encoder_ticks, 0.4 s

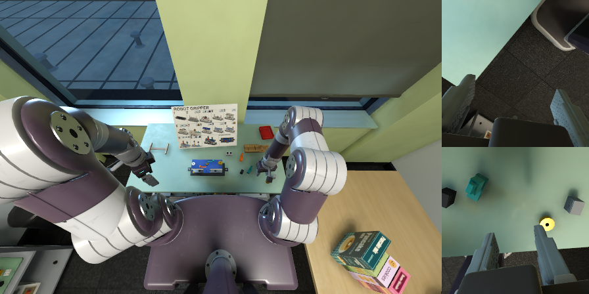R joints 11 31 54 92 1 2 -17, 344 -243 96, 0 0 -100, 9 -100 0, 45. L joints 28 -9 18 139 0 32 -88, 243 286 349, 0 0 -100, -87 -49 0, 94. Torso joints 831. Base. Head 0 58. Camera 10 0 913, 53 0 -85, 0 -100 0
2170,2401,2667,3098,2060,2073,1852,45,2367,1942,2253,3630,2046,2415,1043,94,831,0,0,2048,2049,2704

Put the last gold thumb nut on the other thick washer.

2280,2453,2708,3010,2032,2071,1512,45,2367,1954,2234,3640,2045,2412,1044,94,831,0,0,2048,2048,2704
